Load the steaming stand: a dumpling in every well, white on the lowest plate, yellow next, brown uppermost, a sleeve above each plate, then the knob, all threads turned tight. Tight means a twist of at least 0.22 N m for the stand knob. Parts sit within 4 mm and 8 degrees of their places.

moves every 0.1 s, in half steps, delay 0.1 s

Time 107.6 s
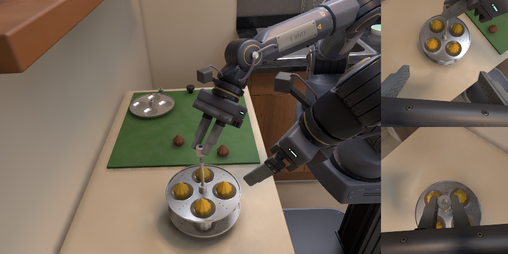C535 R498608384455578456430500572021e596550441 L529596360457582537565500576110e621527375

R501498503
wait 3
R504500501
R504504501
R503512503
R503516503
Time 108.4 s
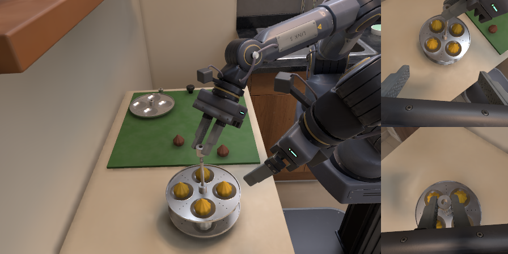C535 R498608384455578456430500572021e596550441 L529596360457582537565500576110e621527375

R501516503
R501510503
R503506503
hold
R503506503501500498500
hold
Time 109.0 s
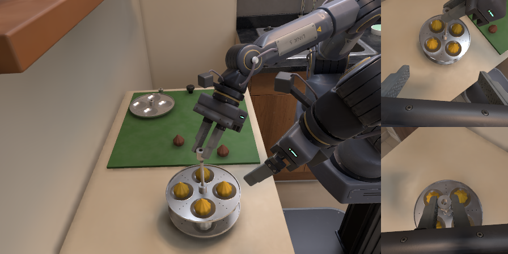C535 R498611384454577456430500572021e596550441 L529596360457582537565500576110e621527374

hold
R503498503
R503490503
R501482503
R501478503
R504484501
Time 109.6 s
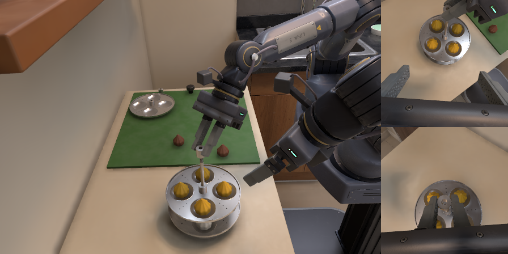C535 R498609384455578456430500572021e596550441 L529596360457582537565500576110e621527374

R504492501
hold
R501498503
hold
R504502501
R504506501
R504510501
